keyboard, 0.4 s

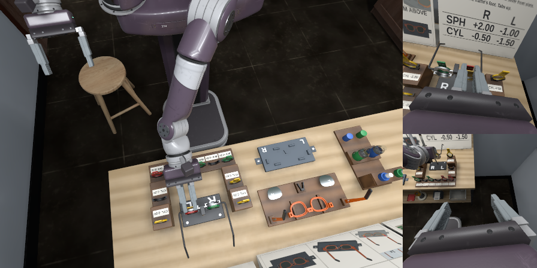R -344 460 388, 16 73 -66, -94 -11 -34, 94. L -32 640 56, 19 53 -83, -98 0 -22, 17. Base. Camera 782, 0 92 39, 100 0 0

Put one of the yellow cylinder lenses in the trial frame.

L> a1 f1 z15
